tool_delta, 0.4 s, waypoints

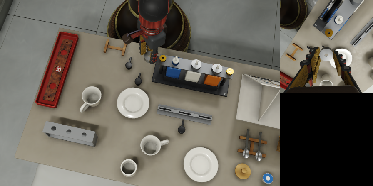R 37 1023 517, -1 100 -1, 47 0 -88, 34. Camera 1221, 0 94 34, 100 0 0

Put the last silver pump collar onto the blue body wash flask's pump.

R569531485499501412494
